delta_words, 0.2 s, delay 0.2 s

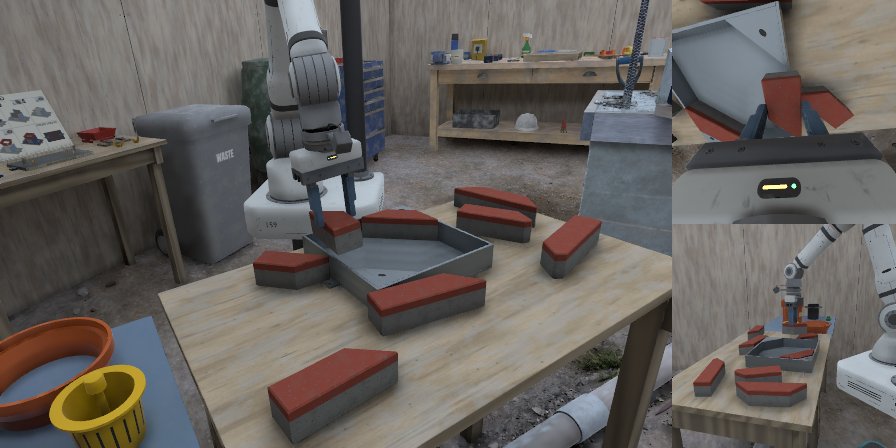R -21 284 710, 7 100 4, -90 8 -43, 50. Base. Camera 416, -3 39 92, 100 7 0

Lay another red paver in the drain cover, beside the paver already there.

R right 39 up 1 away 92 tipaway 2 ccw 36 tipright 2 close 12
